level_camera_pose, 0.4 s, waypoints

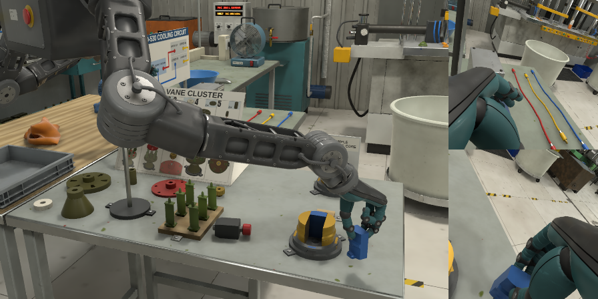R 277 480 814, 3 100 0, 95 -3 32, 17, tips 15 29 124, 24 61 125, 6 61 125, -10 42 57. L -290 293 1632, 73 61 -32, -41 1 -91, 96, tips 15 12 123, 21 -106 124, 4 -106 125, -13 -107 122. Camera 580, 0 34 94, 100 1 0
R569620454503600500595497532017t500500500i500500500m500500500r500500500 L428573658573561468459501409096t500500500i500500500m500500500r500500500

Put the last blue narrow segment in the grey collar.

R562611461508600502579493560002t503526490i497486495m499488495
